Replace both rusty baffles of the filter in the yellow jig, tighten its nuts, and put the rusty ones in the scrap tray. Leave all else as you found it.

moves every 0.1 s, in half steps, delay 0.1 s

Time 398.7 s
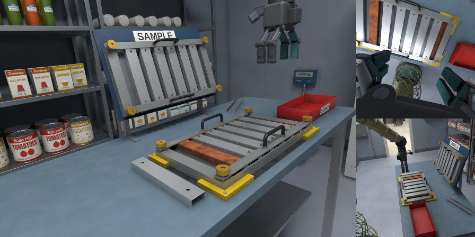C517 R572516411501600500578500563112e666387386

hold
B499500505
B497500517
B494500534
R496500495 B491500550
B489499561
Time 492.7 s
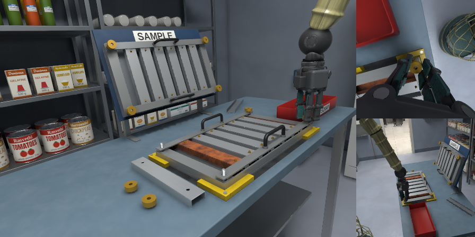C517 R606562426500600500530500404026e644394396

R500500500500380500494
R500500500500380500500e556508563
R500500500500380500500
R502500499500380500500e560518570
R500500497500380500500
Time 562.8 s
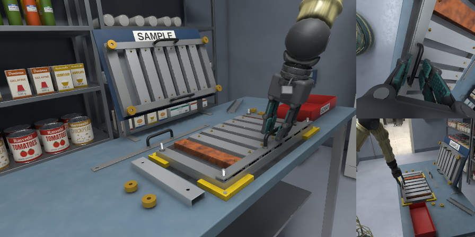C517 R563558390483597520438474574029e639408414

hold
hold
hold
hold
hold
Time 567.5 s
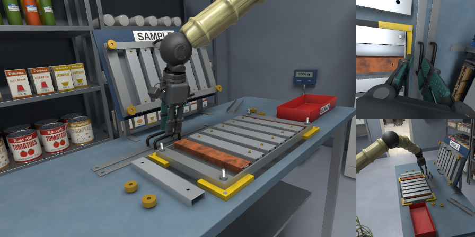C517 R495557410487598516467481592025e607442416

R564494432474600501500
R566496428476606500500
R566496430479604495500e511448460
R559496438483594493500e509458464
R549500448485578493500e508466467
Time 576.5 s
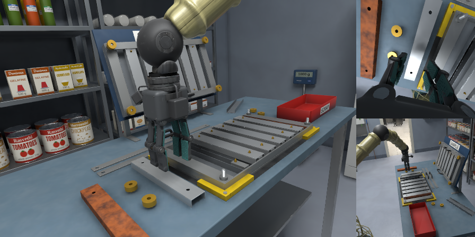C517 R494558360500600500576500565052e593438386

R500534500
R500542500
R500542500e488526504
R500538500
R500530500
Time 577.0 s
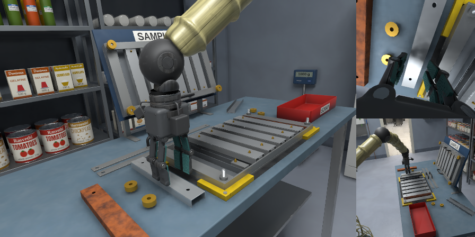C517 R494568360500600500576500565052e590444387

R500518500
R502510499
R502506499
hold
hold
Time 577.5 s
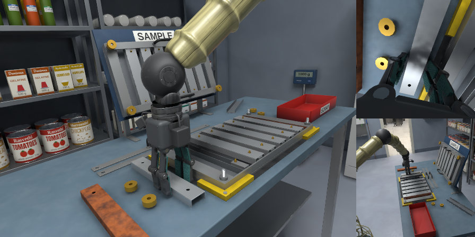C517 R494572360500600500576500565052e589445386

hold
hold
R500498500500500500482
hold
hold
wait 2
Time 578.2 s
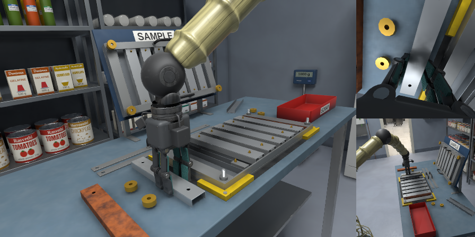C517 R494571360500600500576500565040e589445386

R500496500
R500492500500500500490
R500486500
R500478500
R503470500
R507464503
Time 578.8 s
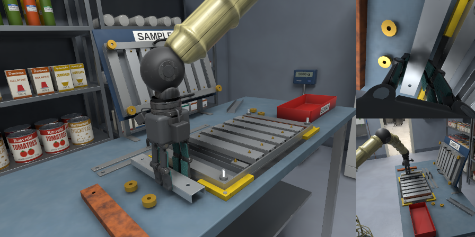C517 R494567360500600500576500565040e590442386

R518458512
R534454523e534460527
R551454537
R568462547
R580478553
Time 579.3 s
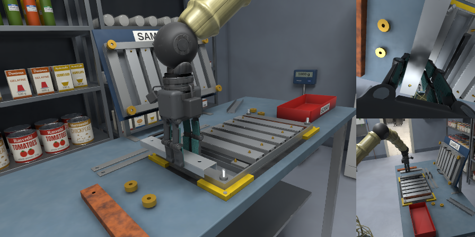C517 R505556367499600500576500565040e601430393

R585496557e556460551
R576512551
R560524543
R539528526
R521526512
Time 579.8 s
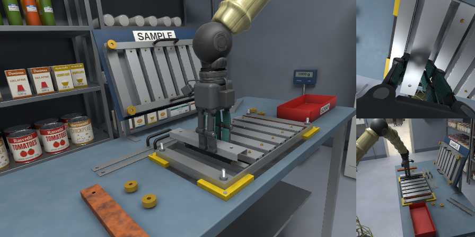C517 R522560379500600500576501565040e611424403

R509522506
R503514500
hold
R499500498
hold
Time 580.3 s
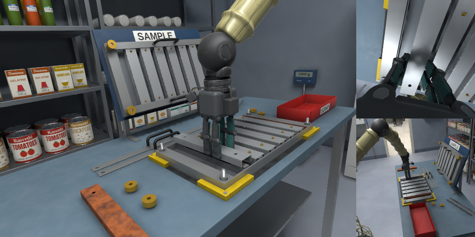C517 R523563380500600500576500565040e610425403

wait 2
R502500499
R502504499
R500508500
R499510498
R499510498
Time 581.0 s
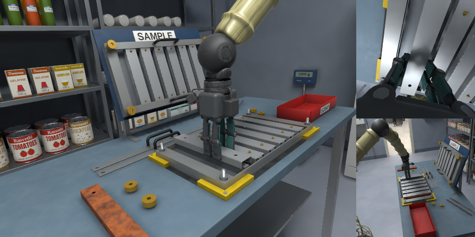C517 R524565380500600500576500565040e609426403

R502510499
R500510500
R500510500
R500512500e496510508
R502512499e497510510
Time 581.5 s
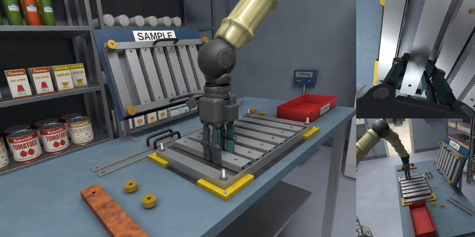C517 R523568380500600500576500565040e608428403

R500512500e495508504
R500498500e500498497
Re500498497
hold
hold
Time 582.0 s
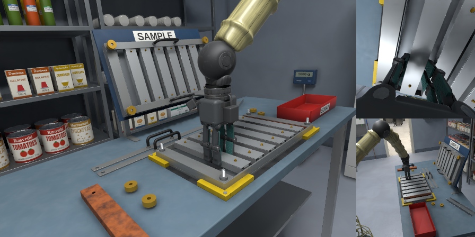C517 R523568380500600500576500565040e608428403

hold
hold
R500500500500498500510
R502500499500498500508
hold
hold
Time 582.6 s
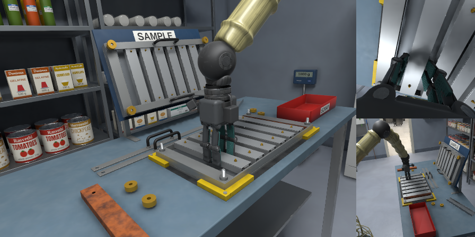C517 R524568380500600500576500565048e608428404

R499494498
R500488500
R504476502
R510466507
R524462520
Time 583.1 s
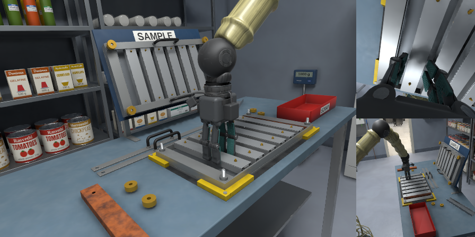C517 R524564380500600500576500565048e611425404

R542464534
R560474553
R578486567e568472550
R589494576e576478558
R592494579e579478554
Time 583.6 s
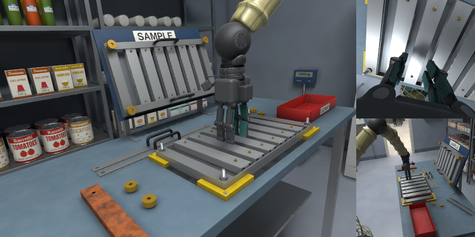C517 R539558393500600500576500565048e627417414

R592494579e581478550
R592494577e581482548
R592496577e583484546
R592494579e586486544
R585496574e582490539
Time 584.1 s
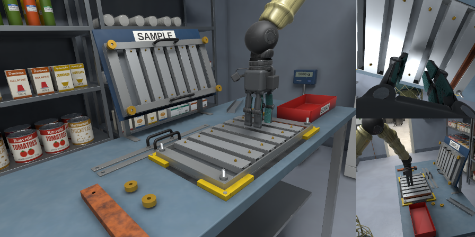C517 R564556414499600500576501565048e650412428

R577496566e573494533
R561496550e559496524
R539496534e538498515
R520500518
R507500507
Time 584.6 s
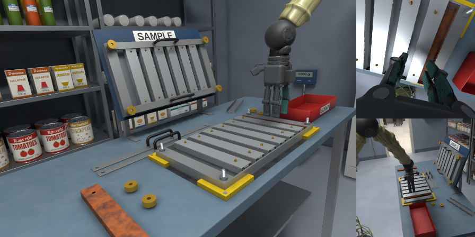C517 R580556428499600500576501565048e664412434

hold
hold
hold
R497498500
R497498500500502500500
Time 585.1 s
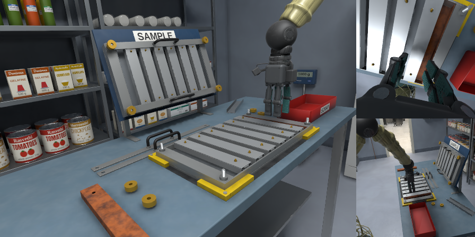C517 R581556428500600500576500565048e664411434

hold
hold
R500504500
R499510498
R499520498
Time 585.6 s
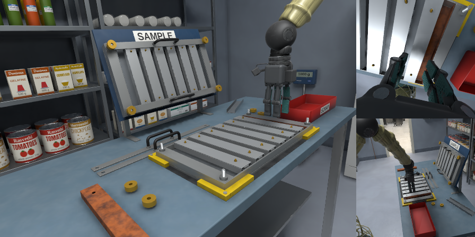C517 R580557428500600500576500565048e663412434

R499530498
R500536500
R500536500e477516506
R500530500e482516506
R500524497e485512503
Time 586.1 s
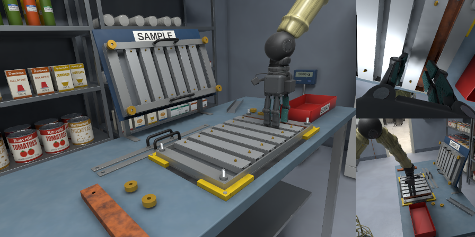C517 R580565428500600500576500565048e657415435

R500516497
R502510499
R500504500
hold
R500500500500500500486
hold
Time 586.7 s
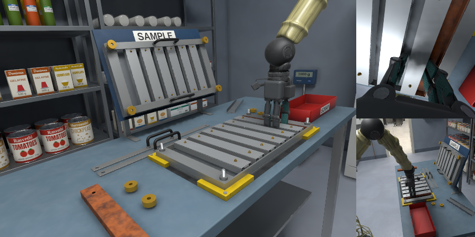C517 R580568428500600500576500565048e656416435

hold
hold
hold
hold
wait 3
R499498498500500500490
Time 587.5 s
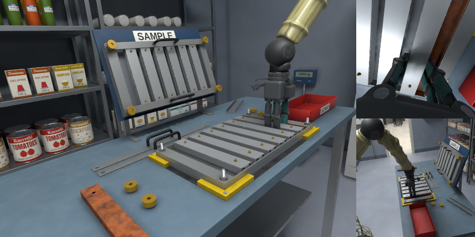C517 R580568428500600500576500565040e656416435

hold
hold
hold
R500492500
R500484500
R502472499
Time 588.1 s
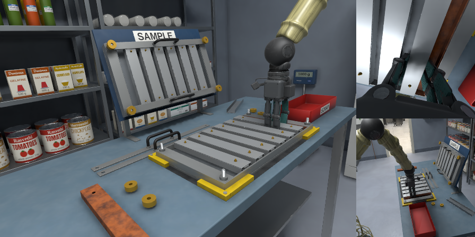C517 R580566428500600500576500565040e657416435

R500462497
R493452493
R485452486e516484491
R467460472e494488485
R450474457e466494477
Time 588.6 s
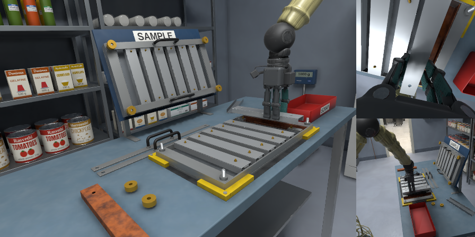C517 R577555425500600500576500565040e660411432

R438492448e445500471
R437506447e437506471
R452518458e443512479
R471528474e456516490
R487534489e469516498
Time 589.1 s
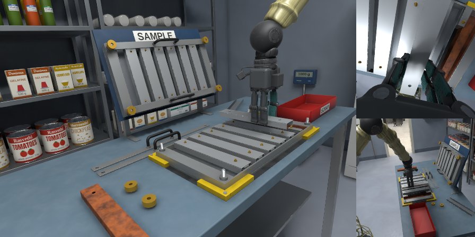C517 R564558414501600500576500565040e646413426

R498532497e478514501
R500522500
R500514500
hold
hold
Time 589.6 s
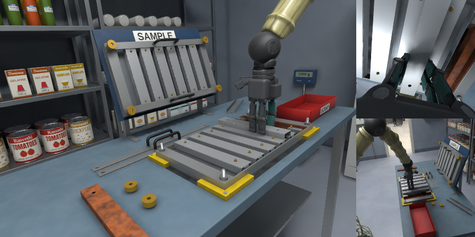C517 R563563414500600500576500565040e642416426

hold
R502500499500500500510
R502500499500500500508
R500500500
R500500500
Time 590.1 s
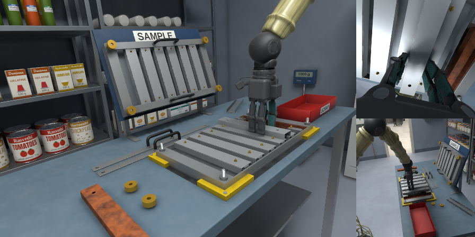C517 R563564414500600500576500565048e642416426

R500496500
R500488500
R502476503
R509466513
R519466533
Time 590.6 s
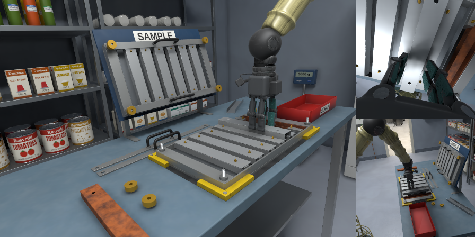C517 R564559415500600500576500565048e645413426

R532474558e558500532
R541486577500500500462e565508542
R546500585e560514546
R541508574e547514538
R527510552e529512523
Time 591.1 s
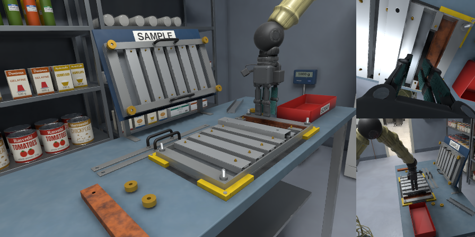C517 R574556434500600499576501565008e661415437

R515506528e514508512
R505502511502500499500
hold
hold
hold
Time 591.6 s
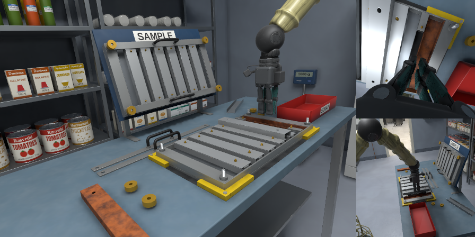C517 R576557438500600500576500565009e663416438

R500504500
R500510500
R502520499
R502528499
R500534500
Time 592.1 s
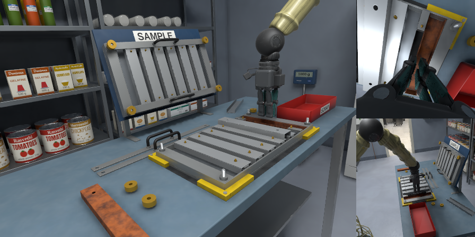C517 R576562438500600500576500565009e660418439

R500536500
R500532500e485516506
R499524498e489514505
R500516497
R502508499
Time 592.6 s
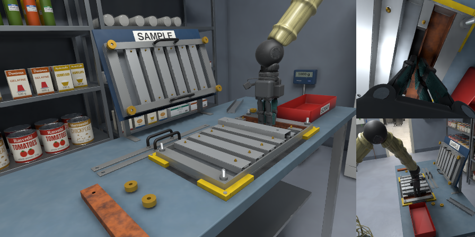C517 R576569438500600500576500565009e656421440

R500502500
hold
R499500498500500500491
hold
hold
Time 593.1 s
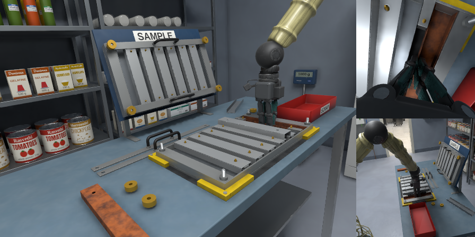C517 R576570438500600500576500565001e656422440

hold
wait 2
R500492500
R500480500
R502464499
R502452499
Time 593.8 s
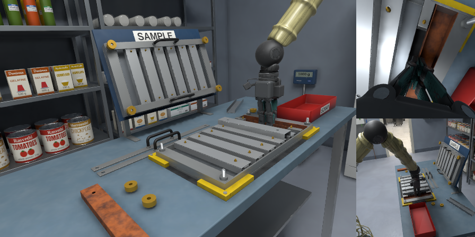C517 R576567438500600500576500565001e658420439

R504442505500504500500e536476496
R508440514500510500500e543478498
R519450533500522500500e545480497
R533466553500534500500e543484498
R545482576500548500500e541488502
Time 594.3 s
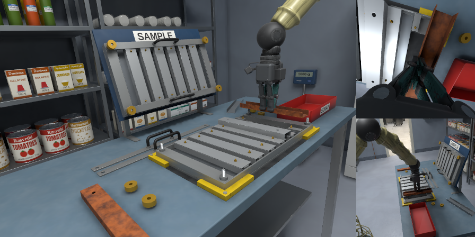C517 R579553443500600500583500555001e669414438

R557494592502560499500e538492505
R561502599500564497500
R561502602500566500500
R561502602500568500500e525498504
R562500603502566499500e522502506
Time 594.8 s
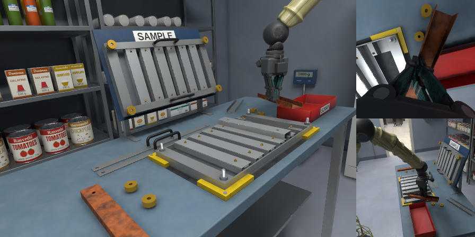C517 R594553468499600499600501502001e679413440

R562502603502566499500e516504506
R561504602502566499500e512506506
R558508598502564499500e504510509
R557516592502560499500e498516514
R548532577502552499500e491524519
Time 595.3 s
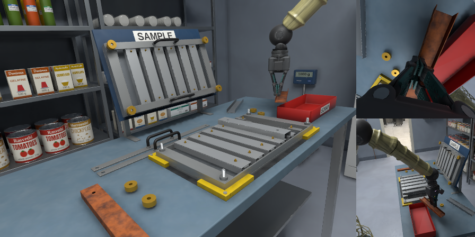C517 R611554495500600499583500444001e683416444

R536544560502540499500e486528522
R522548538502524499500
R511548519502512499500
R505544506502506499500
R500534500
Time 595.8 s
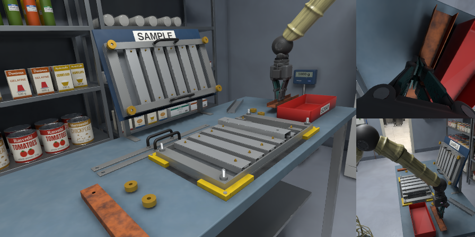C517 R618567508501600500565499424001e678424449

R500522497
R500512497
hold
hold
R499500498501500502510
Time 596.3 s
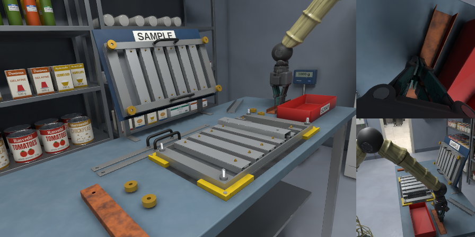C517 R618571508501600500565500424001e677426450

hold
R500498497
R500492497
R499482498500498500500
R498470501500492500492e518492497
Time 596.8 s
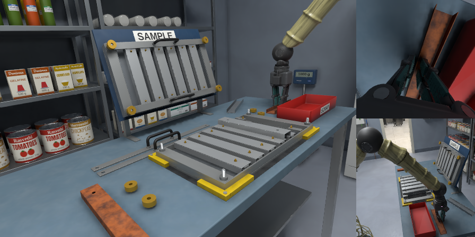C517 R618571507500600500565500424016e677425449

R494460505500484500500e526492499
R487460512500462500500e532502507
R478468518499440498538e533516518
R471480525499418498500e537536530
R466488532500402500500e535550539
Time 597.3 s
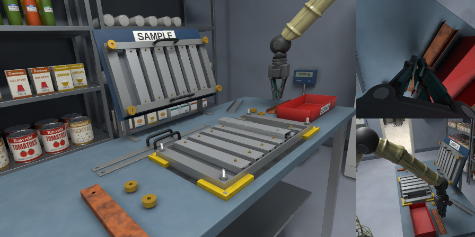C517 R614562511500600500587500451011e686427453

R465494533500394500500e531558539
R463494534502392499500e522558538
R462492532503392500500e515558534
R463492531501396502500e507554530
R466494532500396500500e499552526
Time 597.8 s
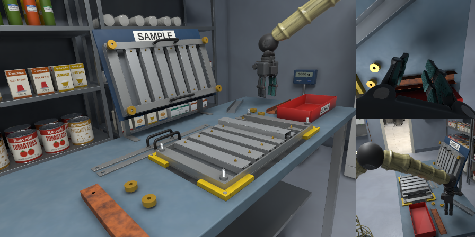C517 R605560520500600500589500545044e691443462

R465494533500396500500e494548522
R465494530500398500500e488544518
R465492530501400502500e484542516
R467492529501400502500e481540514
R467494529503400500500e477536512
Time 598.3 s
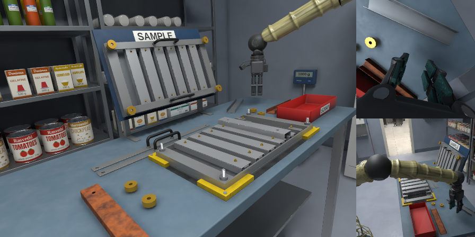C517 R595558529500600499515501599044e687455467

R465494530503400500500e473534510
R467494529500404500500e469534508
R468494528500406500500e467534506
R470494527503412500500e469530505
R472494523503422500500e472526503
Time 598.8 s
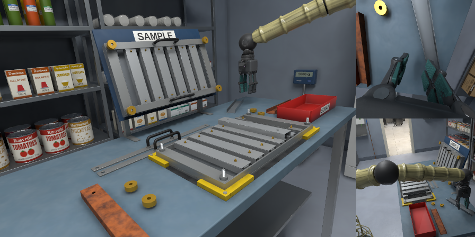C517 R587557537501600499432501574044e678464469

R479494515501442502500
R489496508500464500500
R495498504500484500500
hold
hold
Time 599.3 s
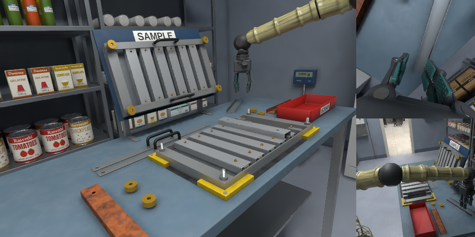C517 R583556541500600499410501543044e674467469

hold
hold
hold
R500496497
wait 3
R499504496500498500474
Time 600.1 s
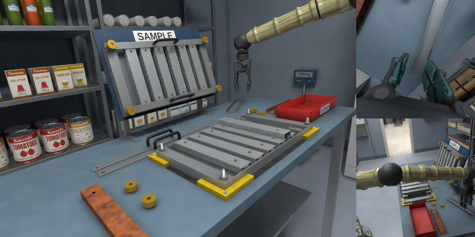C517 R583556540500600500410500543044e675467469

R496512491
R492522486
R489530481
R489538481
R491540484
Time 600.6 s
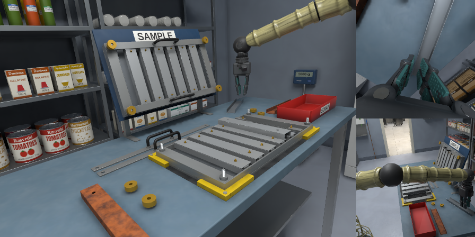C517 R581562537500600499409500543018e673468470

R495536489501498502500
R496528495
R500518497
R500510497
R499504498
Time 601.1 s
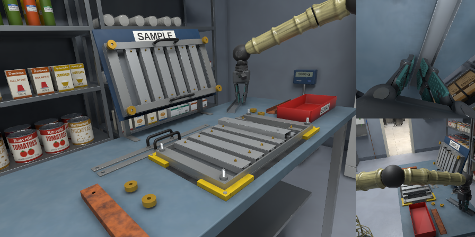C517 R580570536500600500409500542018e672471470

R499500498
hold
hold
R500498497502500499482
hold
